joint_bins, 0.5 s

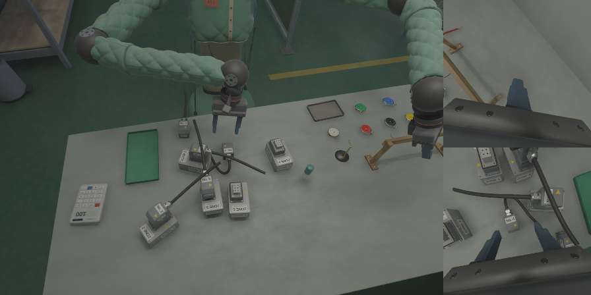R joints 92 24 -88 100 -107 94 73, 809 24 146, 30 -12 -95, 2 -99 13, 68. L joints 107 55 -105 76 70 -81 72, 957 618 226, 32 39 -86, 77 -64 0, 0. Torso joints 560. Camera 1344 15 875, -53 -1 -85, 0 100 -1

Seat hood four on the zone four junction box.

115 136 129 138 112 101 124 158 128 128 128 128 128 128 128 0 128
